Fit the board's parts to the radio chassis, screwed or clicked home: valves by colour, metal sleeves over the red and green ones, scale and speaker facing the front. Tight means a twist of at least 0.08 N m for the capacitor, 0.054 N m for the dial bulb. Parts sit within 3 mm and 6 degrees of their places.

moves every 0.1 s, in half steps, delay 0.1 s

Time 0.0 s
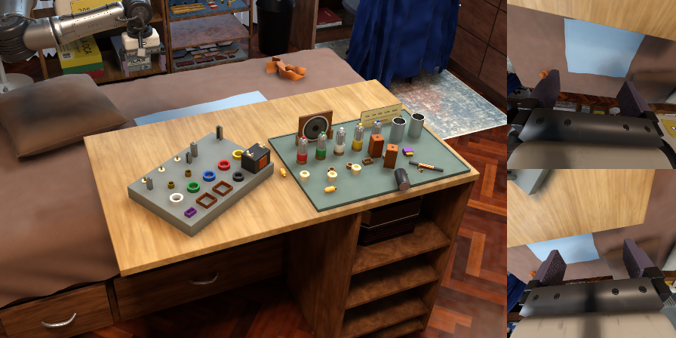C539 R424699612500600500407500464094e345665591 L508675681500600500407500464094e521665753

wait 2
L506502500498496500500
L514502499498492502500
L522504497496486502500
L530506496494480502500
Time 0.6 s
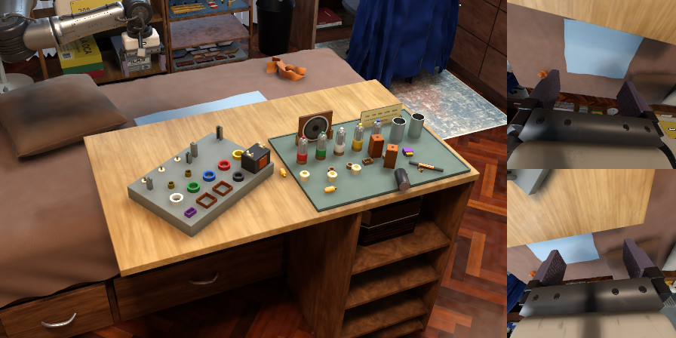C539 R424699612500600500407500464094e345665591 L510675681499600499408499461094e521666753

L538510496492474504500e496528506
L546514495490470505500e496534504
L552518495490466507500e496540502
L558524494491462509500e496544498
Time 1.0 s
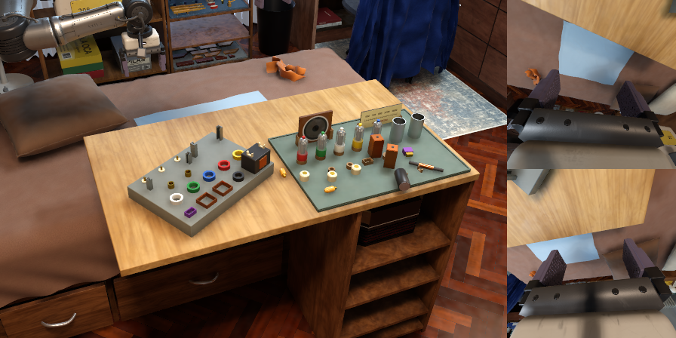C539 R424699612500600500407500464094e345665591 L518677680497600493417493444094e520670754

L564530490489458509500e496550494
L565538488491456511500e495552488
L567546484491454513500e495556482
L567552480493452514500e496558470
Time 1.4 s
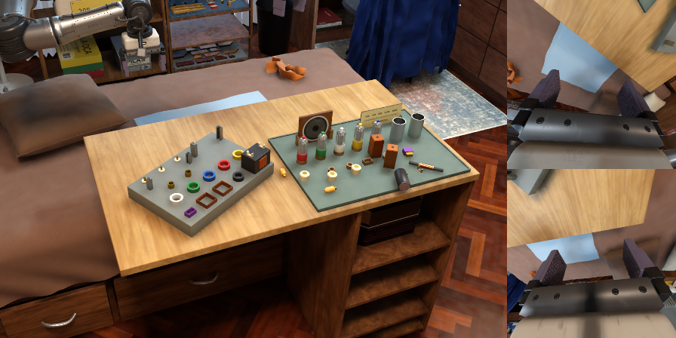C539 R424699612500600500407500464094e345665591 L531684678492598484439483423094e520680753

L562560472495452514500e496560464
L558566464497454514500e495560454
L553572455499456514500e495556446
L545572447503458516500e496550436
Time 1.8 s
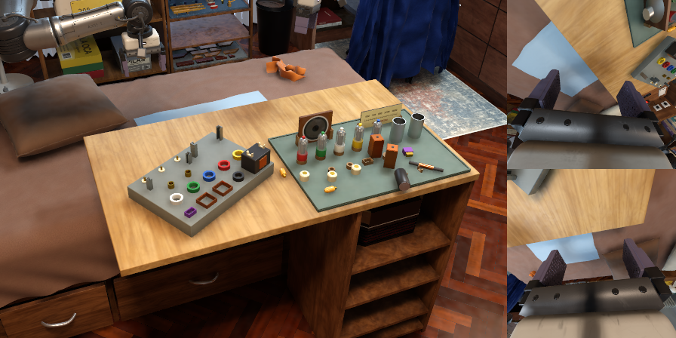C539 R424699612500600500407500464094e345665591 L544697671488597478469475408094e519692746

L536572438505460514500e496544428
L528570428507464512500e495538422
L521564419509468509500e495530416
L513556415510470507500e495522412
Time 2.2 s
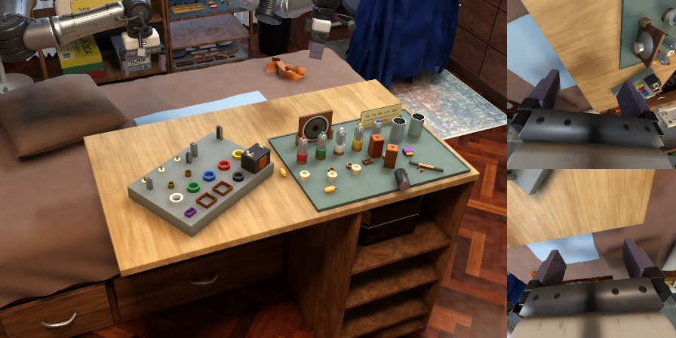C539 R424699612500600500407500464094e345665591 L551711658484596478498478403094e518701732

L507546411510472503500
L501536412512476501500
L497528412512478499500
L493516414512480495500e491488416
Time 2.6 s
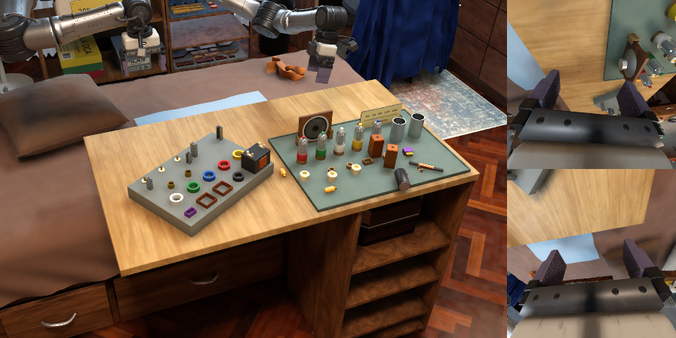C539 R424699612500600500407500464094e345665591 L552720640484597484517486402094e516704713

L491508418512482493500e491480422
L491500426511484491500e492476428
L492494434511488491500e488476435
L492490442509488489500e488476443
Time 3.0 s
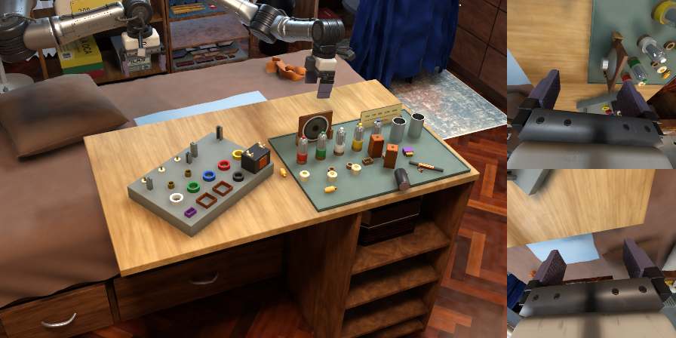C539 R424699612500600500407500464094e345665591 L550722624491599491528494404094e514701697

L495488452507490490500e491476452
L496488460505492490500
L496486470503494492500
L497488476504496494500
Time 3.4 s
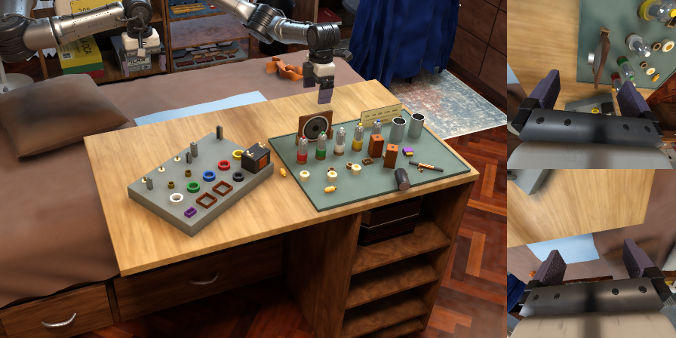C539 R424699612500600500407500464094e345665591 L549719614498600496534496406094e512696686

L499494486
L500498492502498498500
hold
hold
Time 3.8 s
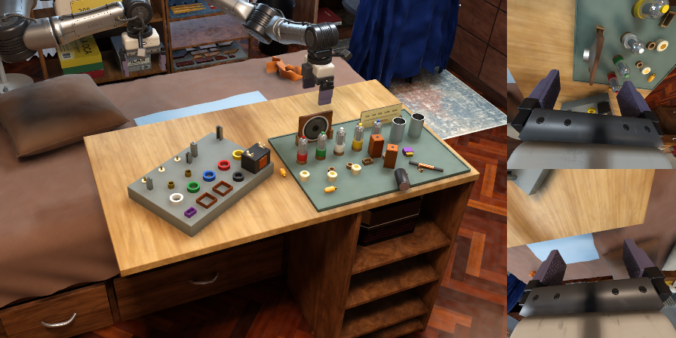C539 R424699612500600500407500464094e345665591 L548718612501600497536497407094e510694682

L500502502498500500460
L502512500498500500460
L504526496500500500460
L503544492
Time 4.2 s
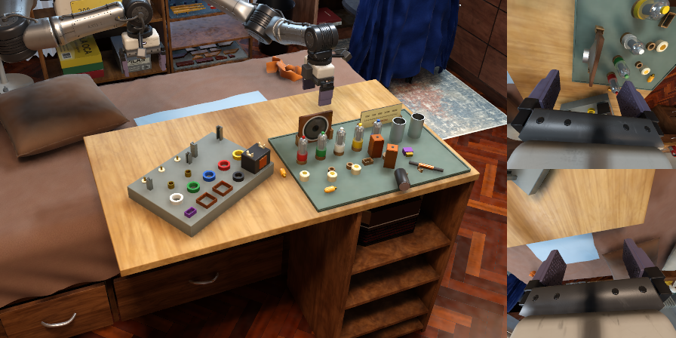C539 R424699612500600500407500464094e345665591 L549720612501600496536496407094e510695682

L503552492
L502546494500500500460
L502532496498502500460
L502516496498502500460
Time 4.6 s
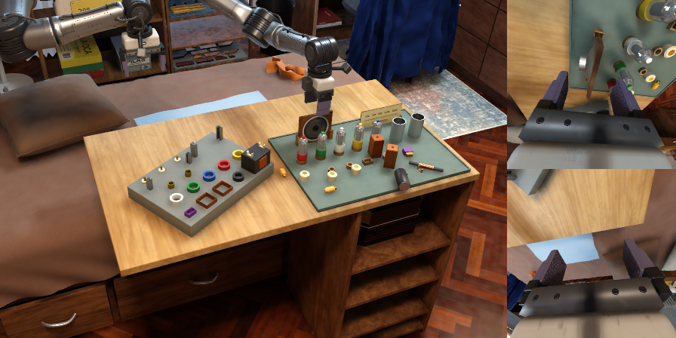C539 R424699612500600500407500464094e345665591 L549729610500600497536497407066e509697681

L502504498500500500460
L500498500500498500468
hold
L500500502500500500500
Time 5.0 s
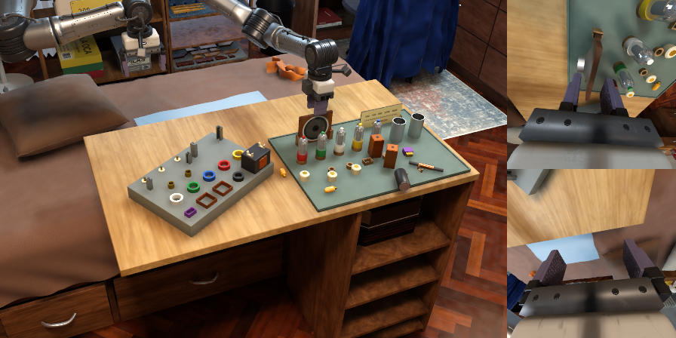C539 R424699612500600500407500464094e345665591 L549730610500600496536496407030e508698681

L500500500
L500504498
L498514498
L498522498498500502500
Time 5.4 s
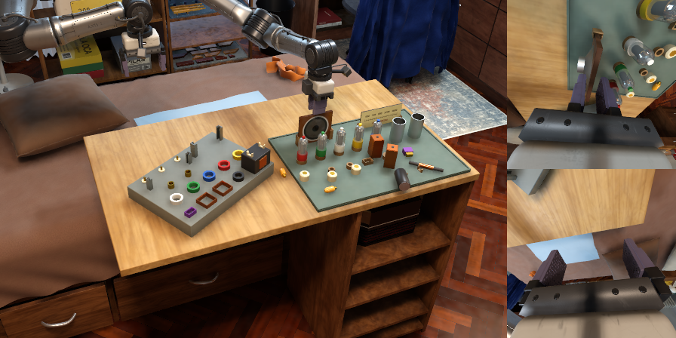C539 R424699612500600500407500464094e345665591 L549731610500600496536496407020e508698681

L498524498
L500518498
hold
hold
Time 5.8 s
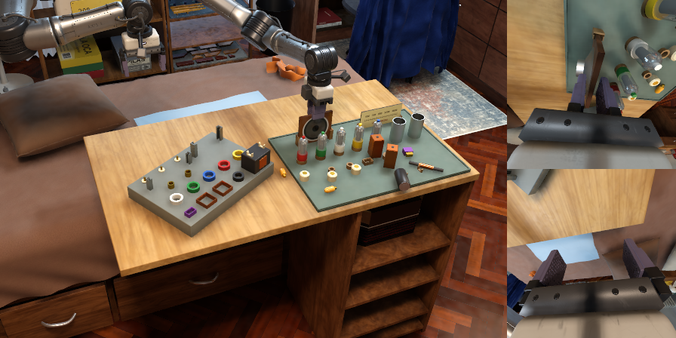C539 R424699612500600500407500464094e345665591 L549735609499600496536496407020e507700681

L500500500500500500480
hold
hold
hold
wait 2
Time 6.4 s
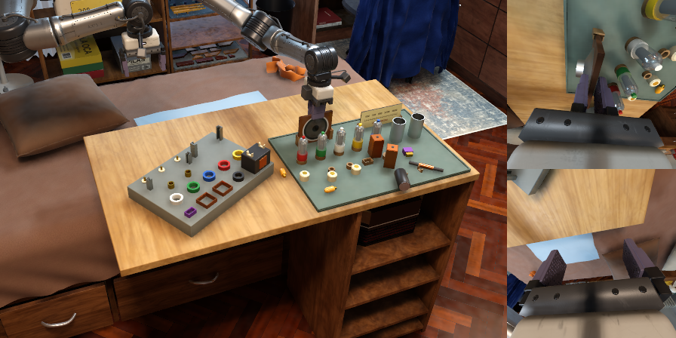C539 R424699612500600500407500464094e345665591 L549735609499600496536496407010e507700681

hold
hold
R498490498500492500500 L500476500
R494480496500484500500 L500450500500502500500
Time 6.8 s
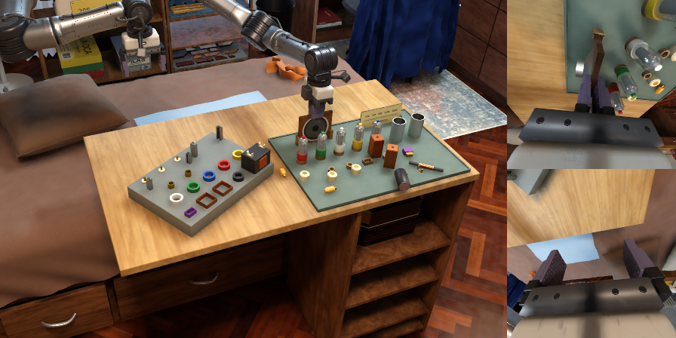C539 R424699612500600500407500464094e345665591 L549735609500600496536496407008e507700681

R487478491500476500500 L500428500500512500500
R483484487500472500500 L498422496500524500500
R473490482500468500500 L493426488500534500500e509458487
R464492476500464500500 L489434481502538500500e503458482
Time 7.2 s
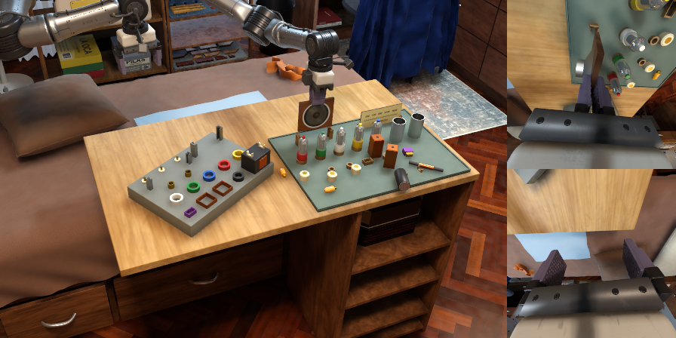C539 R421696610500600500414500448094e343663590 L548721609499600496525496403008e509695680

R458496473500462500500 L480448473502540500500e498462474
R458498471500462500500 L476458465500540500500
R458498471500462500500 L478472467500540500500
R458498471500462500500 L480480469500540500500
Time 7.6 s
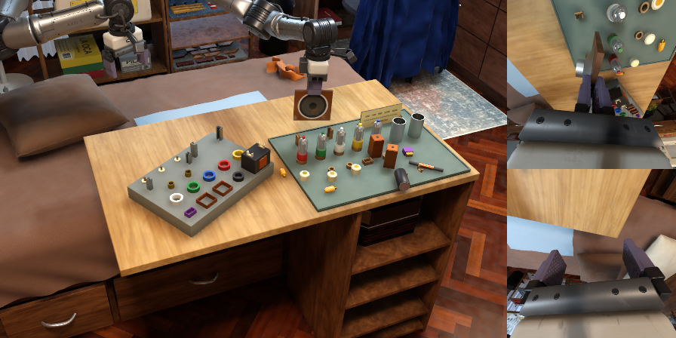C539 R412695604500600500431500427094e334663589 L545711603498600496498496400008e509687675

R456496473500462502500 L478488467502540500500
R456496471500462502500 L474492462500540500500
R458496471500462500500 L467494452500540500500
R458498471500462500500 L465494448500538498500
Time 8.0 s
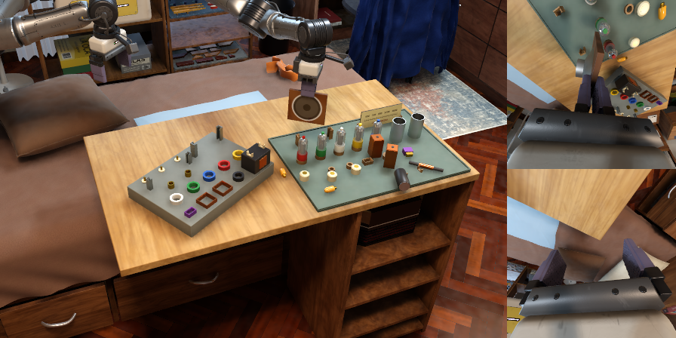C539 R403694598500600500454500411094e325664588 L540709596497600498469497405008e506683669

R458498471500462500500 L462496444500540498500
R456498471500462500500 L463496446500540500500
R456498471500462500500 L461496448500540500500
R458496471500462500500 L461494452500540498500
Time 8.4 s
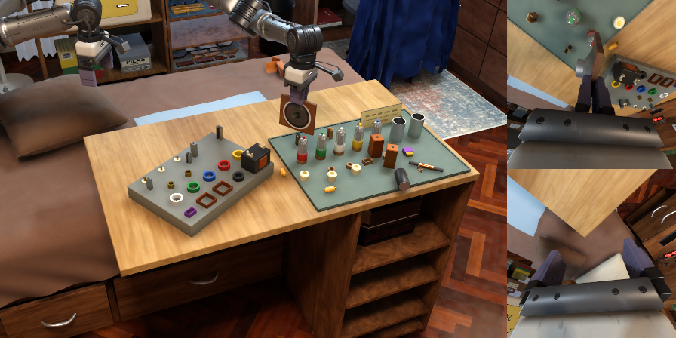C539 R394693593500600500480500402094e316665588 L532708585497600499443497418008e499678659

R460496472500462500500 L459496458500540498500
R460498474500462500500 L460496462500540500500
R467500478498462500500 L458496469502538500500
R473502480498462500500e466468506 L454494473500538500500e481490481
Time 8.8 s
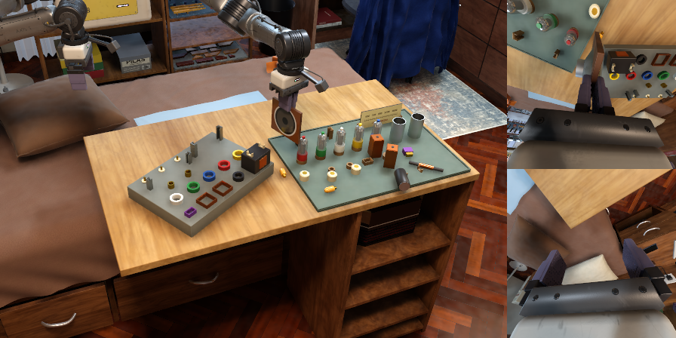C539 R386693587500600500507500400094e307665589 L523707577497600499422498437008e491673651

R464506474500462500500 L453496479500540500500e490506495
R452510467500464500500 L453496485500540500500e494516496
R458514475500472500500 L449498489500540500500
R475510484500482500500 L450496495500540498500
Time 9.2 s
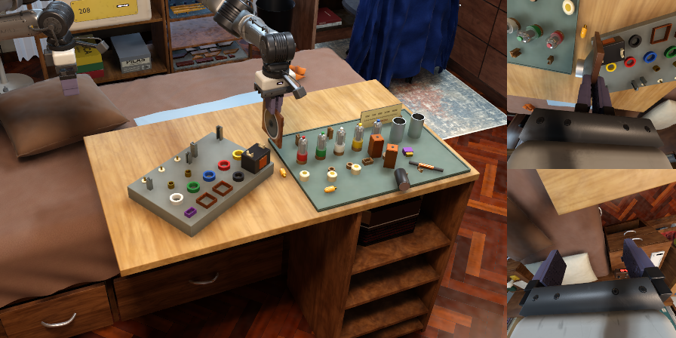C539 R378695581500600500533500405094e299662591 L513706573498600500408498461008e488673649

R492506493500490500500 L450496499500540498500
L448494505500540500500
L444496509500540500500
L443496514500540500500
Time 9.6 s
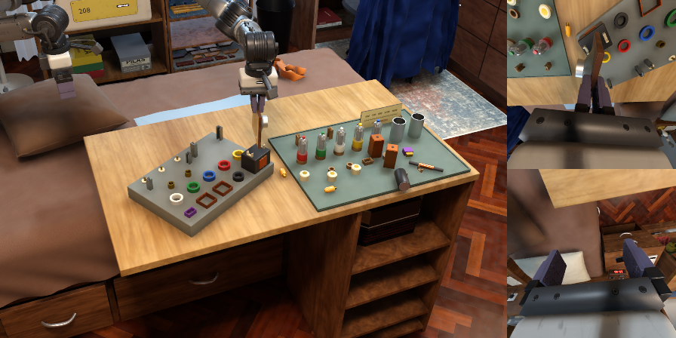C539 R376696580500600500539500408094e296663592 L503706573499600500401499489008e489679650

L443496518500540500500e519514519
L443496522500538500500e528502524
R500500500 L441496526500538500500e530494524
L440496528500540500500e527490522
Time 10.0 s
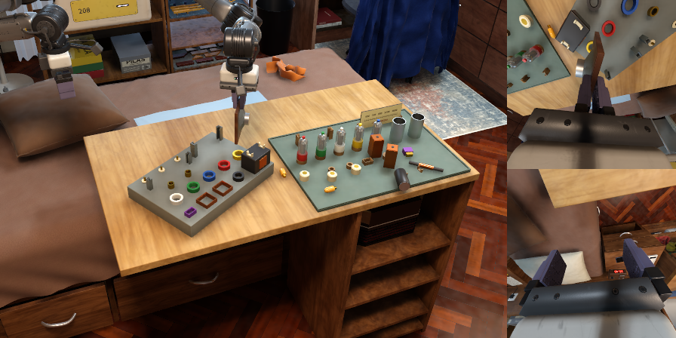C539 R376696580500600500538500408094e296663592 L491705577500600500402500517008e492683654

L439496526500540500500e525482518
L439496526500540500500e523476517
L445494523500540500500e519470511
L453498521500538502500e517468509
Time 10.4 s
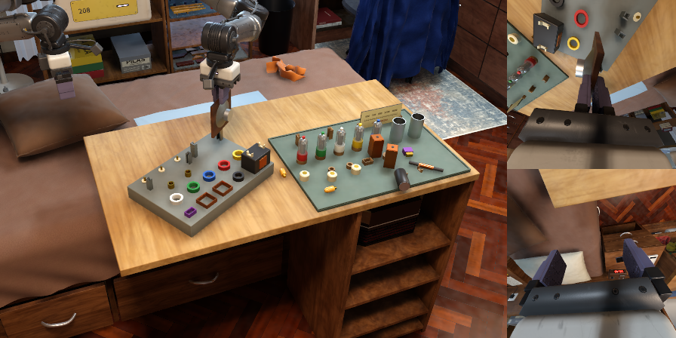C539 R376696580500600500538500408094e296663592 L478705583501600500411501545008e498680658

L457508519500532502500e510484507
L463518516500524500500e504502506
L473532512500514500500e500518504
L484540505e500518504
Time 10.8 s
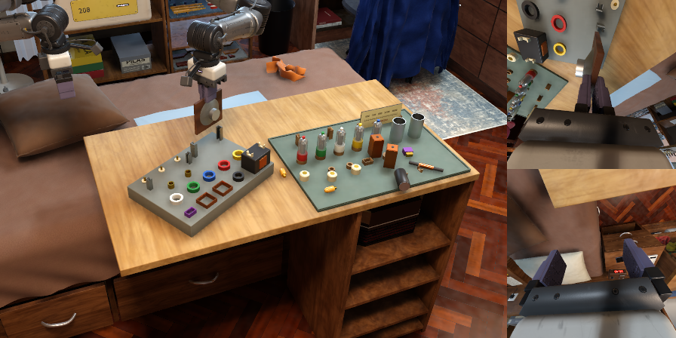C539 R376696580500600500538500408094e296663592 L470707587501600500422500563008e500677660

L494528502e500512502
L498508500500500500500e498508500
L500498500e500502500
hold
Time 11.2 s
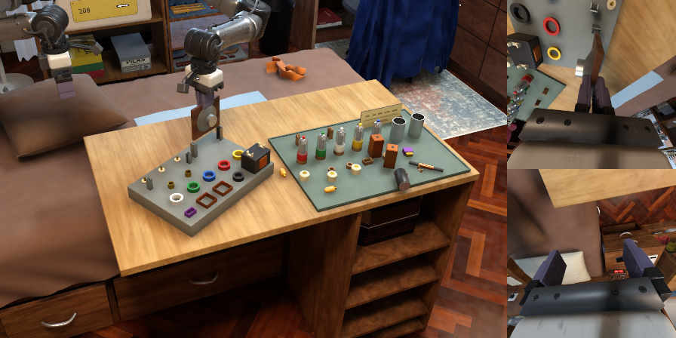C539 R376696580500600500538500408094e296663592 L468712587500600500423500564008e500680661

hold
L502508500
L502516498502500498500
L500524500
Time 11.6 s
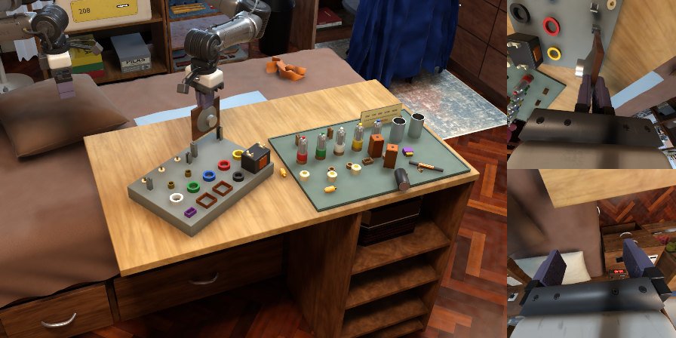C539 R376696580500600500538500408094e296663592 L468713587500600500423500564008e500680661

L498526500
L500538500
L502544500
L500538500
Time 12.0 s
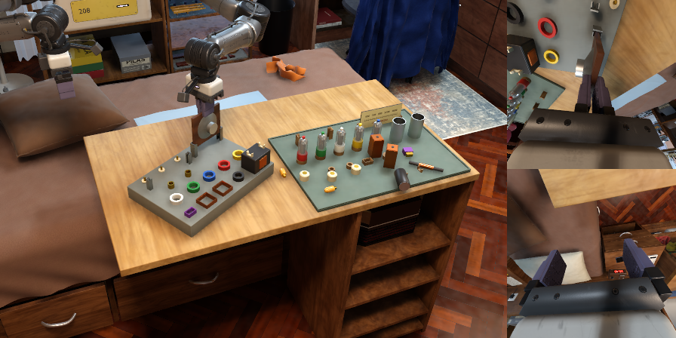C539 R376696580500600500538500408094e296663592 L468720587501600501423500564008e499683661

L500526500
L500518500
L500514500
L500508500
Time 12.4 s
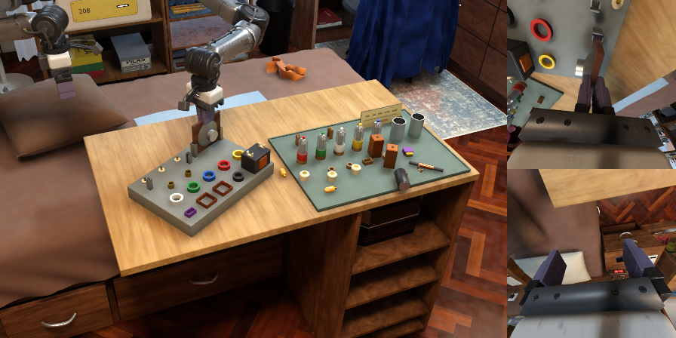C539 R376696580500600500538500408094e296663592 L468725587501600501423500564008e499686662

hold
R500500500
hold
hold
hold
L500504500498500500511
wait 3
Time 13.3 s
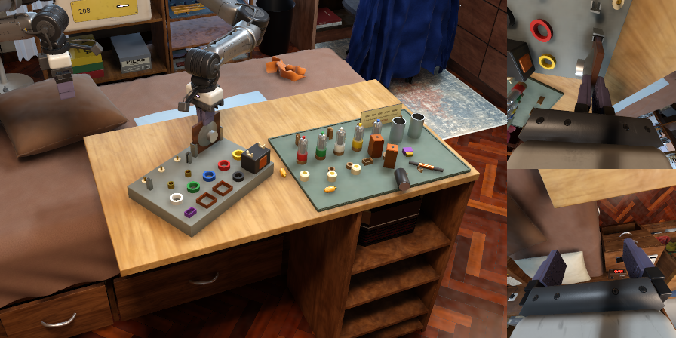C539 R376696580500600500538500408094e296663592 L468726587502600501423501564008e499686662

hold
hold
hold
hold
L500486500
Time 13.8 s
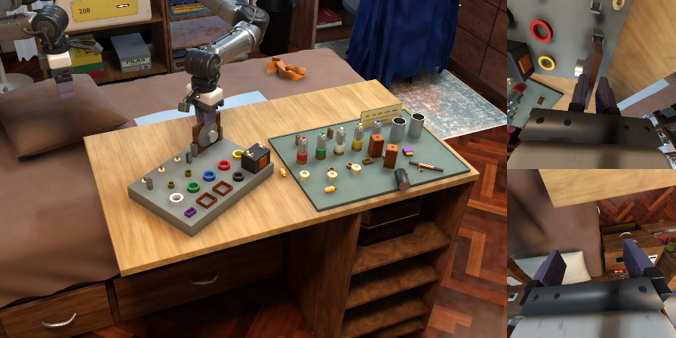C539 R376696580500600500538500408094e296663592 L468726587501600500423501564019e499687662

L500474500
L500478500
L500492500
hold
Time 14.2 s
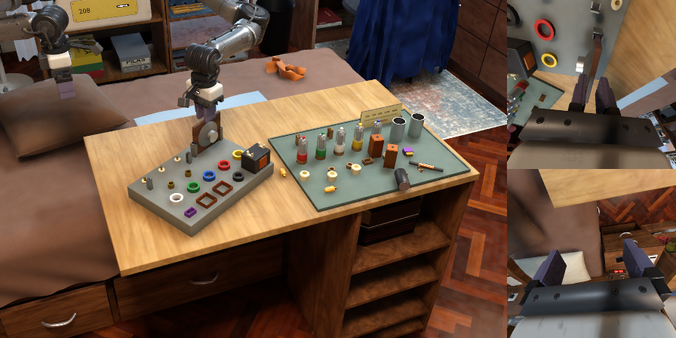C539 R376696580500600500538500408094e296663592 L468723587501600500423501564019e499685662

hold
L500498500
R500502500e500492500 L500490500e500486500
Re498488500 L500480500e500476500
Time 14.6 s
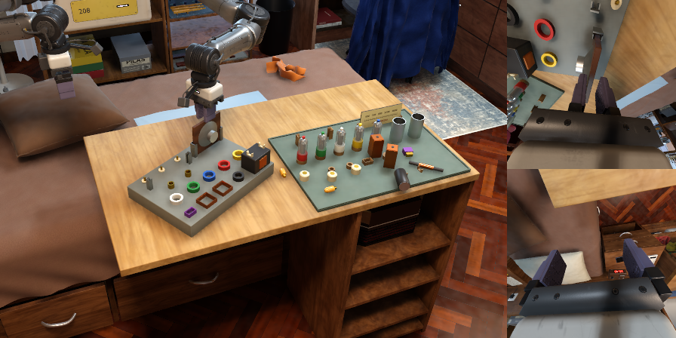C539 R376696580500600500538500408094e296663592 L468722587501600500423501564019e499685662

Re498484500 L502470500e500468500
Re498484500 L502470500e500468500
R500500500e498482500 L500466500e500466500
Re500484500 L500472500e500470500
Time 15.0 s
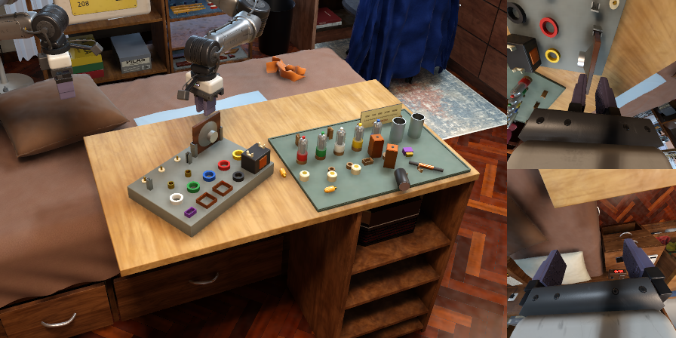C539 R376696580500600500538500408094e295660592 L468716587501600500423501564019e499679662

R500498500 L500478500e500478500
L500488500e500488500
R500500500
hold
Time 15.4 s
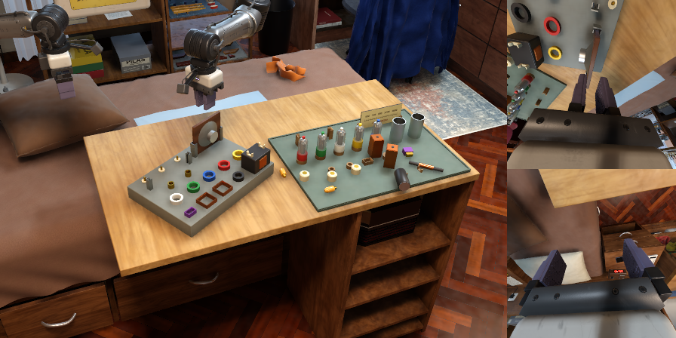C539 R376696580500600500538500408094e295657592 L468712587501600500423501564019e499675662

hold
hold
B503500501
B509500502
B518500504
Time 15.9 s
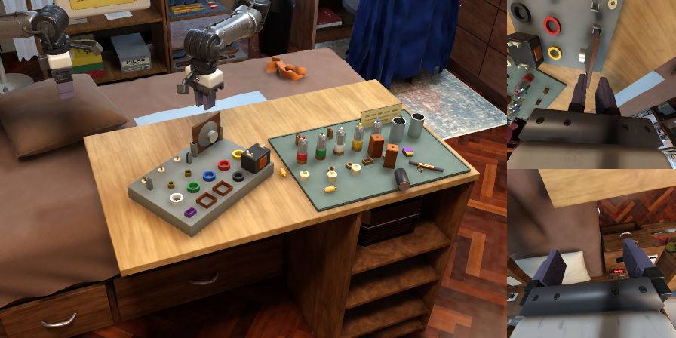C539 R376696580500600500538500408094e295657592 L469712587501600501423501563019e499675662

L502498496 B527500506
B536500509
B544500511
B551500513
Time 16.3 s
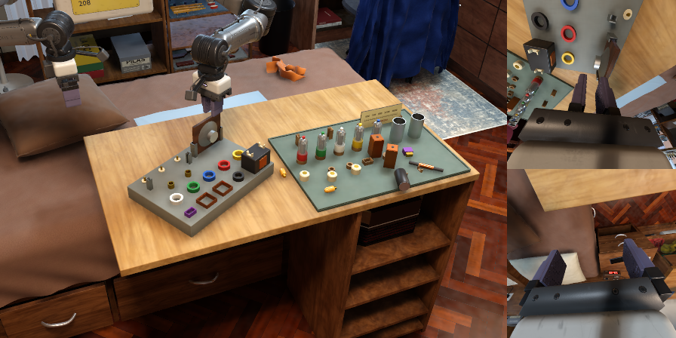C539 R383696569500600500540500408094e301657581 L475713578501600500421501562019e504675654

B557499514
B563498515
B567497516
B570497517
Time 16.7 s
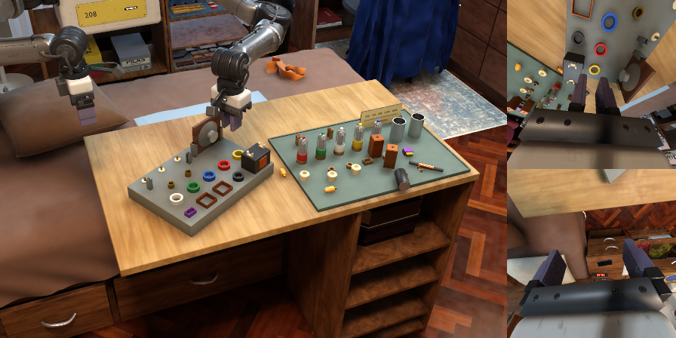C539 R397696546500600500544500410094e314657557 L489712559501600501419501559019e514675638

B573496517
B575495518
B574493518
B573492518
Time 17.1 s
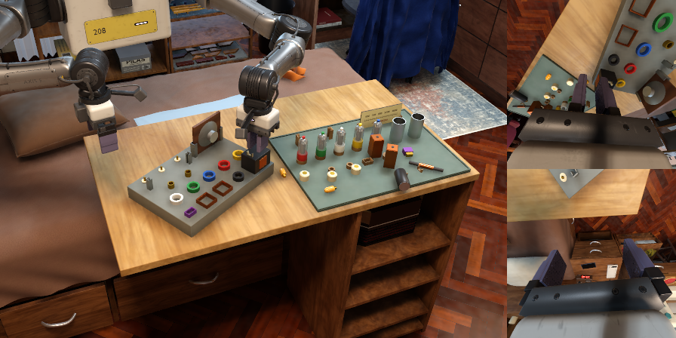C539 R415696519500600500548500413094e331657526 L506712536501600500416501554019e527675617

B570492517
B568492516
B564492515
B558492514
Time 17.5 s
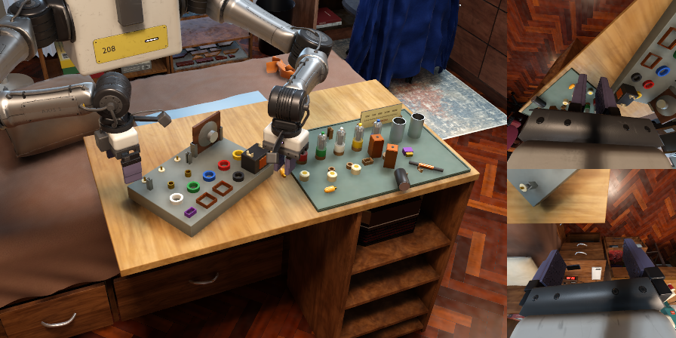C539 R432696493500600500553500415094e348657495 L522712514501600501414501550019e539675596

B552491513
B545492512
B537494509
B529495507
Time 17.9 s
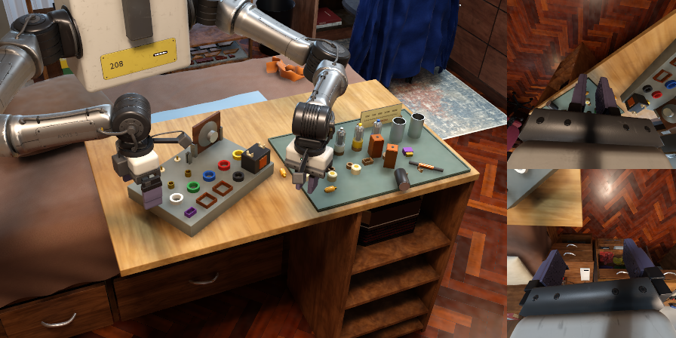C539 R444695474500600500556500417094e361657472 L533712499501600501412501547019e548675580

B521496505
B512497503
hold
hold
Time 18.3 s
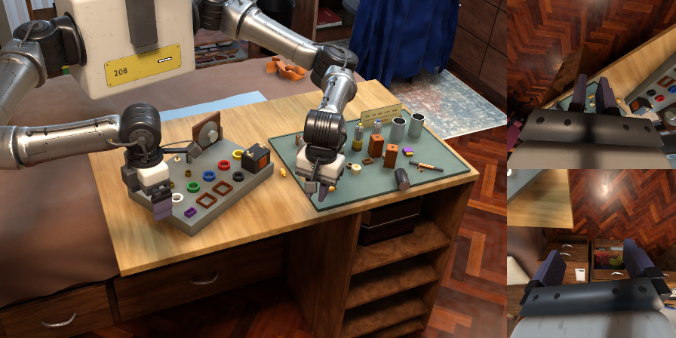C539 R449695467500600500557500418094e367657462 L538712493501600501411501546019e552675573

hold
hold
hold
hold
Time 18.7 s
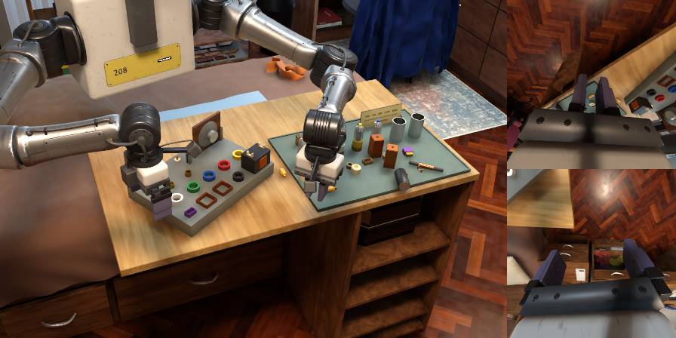C539 R448696467500600500557500418094e367657462 L537712493501600501411501546019e552675573

hold
L497510518500494502503
L494522538502488504500
L490538565502482506500
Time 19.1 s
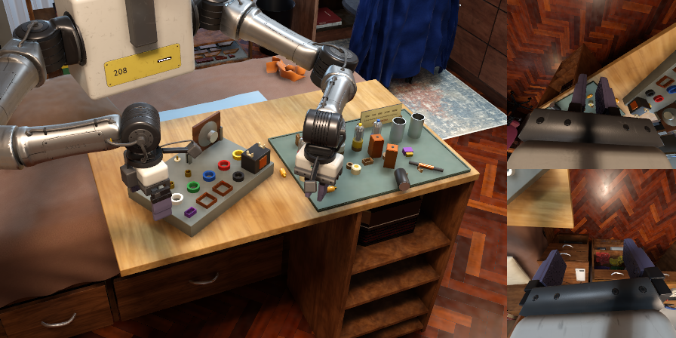C539 R448695467500600500557500418094e367657462 L537714495500600501410500544019e553675574

L487546581502478506500
L486552591502476508500
L484552591502474508500
L484552591502474508500
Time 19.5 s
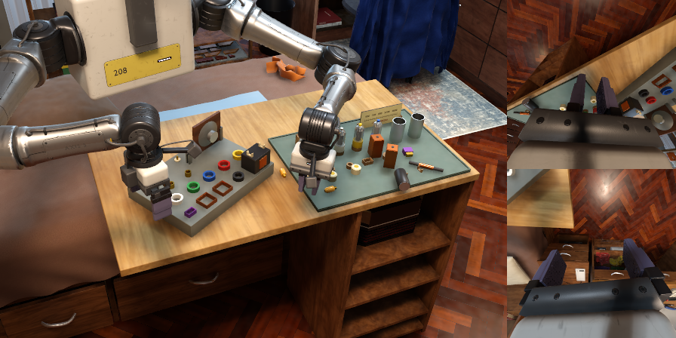C539 R448696467500600500557500418094e367657462 L534723512496600502404495529022e557682587

L484552591500474508500
L486552591501474510500
L486552591501474510500e510508590
L486552591500474508500
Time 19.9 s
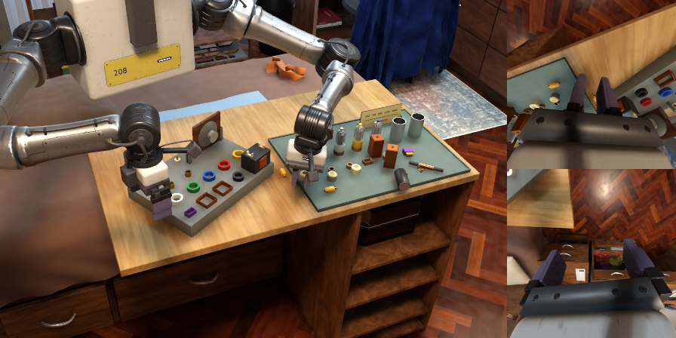C539 R448696467500600500557500418094e367657462 L531734531489599501401489511022e560687606

L486552591500474508500
L484552591501472510500
L486550589501474510500
L487546581500476508500
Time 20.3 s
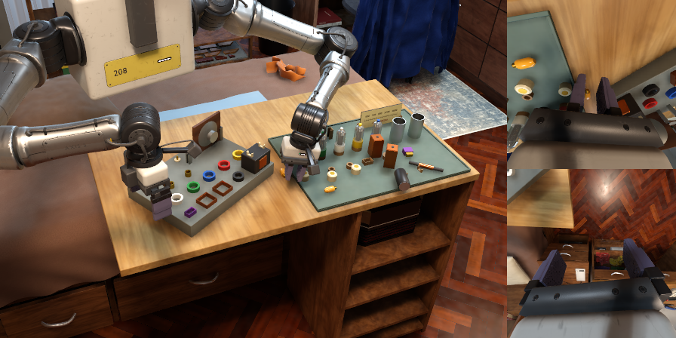C539 R448696467500600500557500418094e367658462 L528744549483599499402483491022e561687625

L488540571498478506500
L490530557498484504500
L493520541498490504500
L497510522
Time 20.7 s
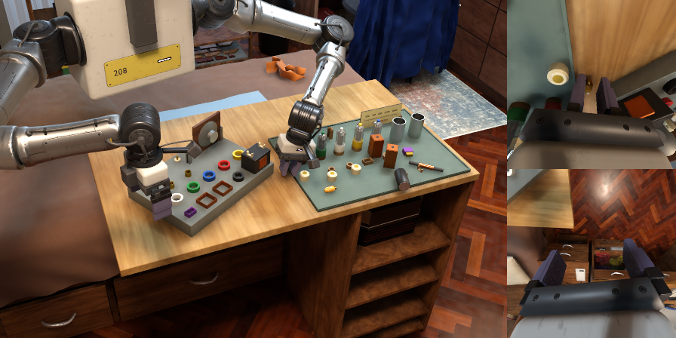C539 R448696467500600500557500418094e367658462 L526752563480598495405479478022e560685639

hold
hold
hold
L500500498502498500500
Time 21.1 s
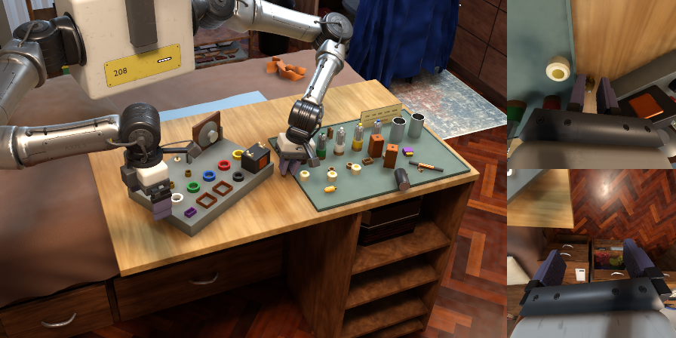C539 R448696467500600500557500418094e367658462 L526753565479598495405478477022e559684642

L498500496
hold
hold
hold
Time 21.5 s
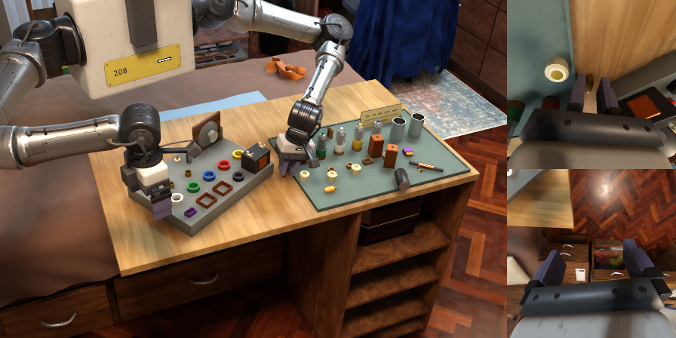C539 R448696467500600500557500418094e367658462 L526753564479598495405479476022e559685641

L498514500
L496526500
L494530500498500500500
L496524500
hold
